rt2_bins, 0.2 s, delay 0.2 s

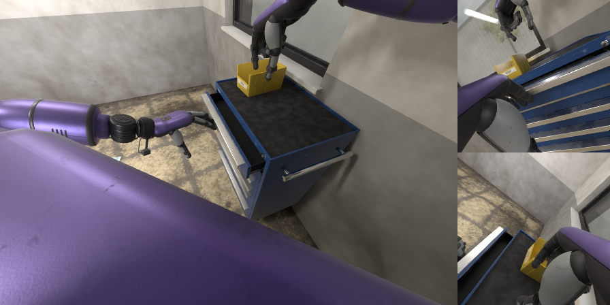R 811 182 308, 0 0 -100, 71 71 0, 51, tips 27 29 218, 27 135 219, 11 76 130, -17 70 115, -38 68 104. L 582 398 5, 34 -34 -88, -83 34 -45, 168, tips 26 19 216, 36 -180 219, 8 -185 219, -22 -184 213, -49 -181 180. Camera 131 32 576, 58 26 -77, 41 -91 -1

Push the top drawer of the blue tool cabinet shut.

0 128 128 128 128 128 128 178 128 128 128 128 128 128 128 128 128 128 128 128 128 128 128 130 126 128 128 128 128 0 128 128 128 128 128 128 127 128 128 128 128 128 128 128 128
